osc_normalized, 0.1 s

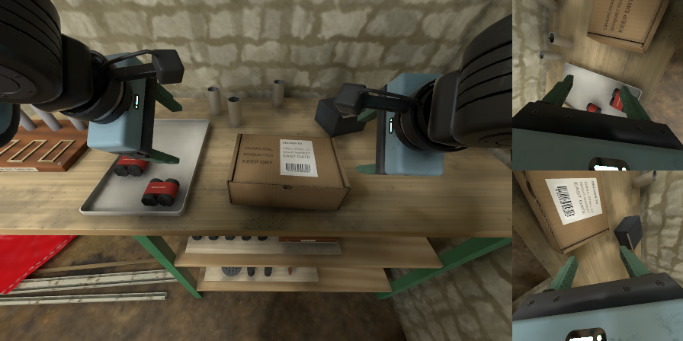R 499 -167 988, 66 -1 -75, 75 -1 66, 77. L 500 163 996, 58 -15 -80, -81 -4 -58, 85. Base. Head 3 46. Camera 228 4 1195, 69 4 -72, 5 -100 0

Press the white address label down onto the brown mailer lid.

[-0.012, -0.072, 0.005, 0.000, 0.000, 0.000, -0.54, 0.000, 0.000, 0.000, 0.000, 0.000, 0.000, -0.54, 0.000, 0.000, 0.000, 0.000, 0.000]
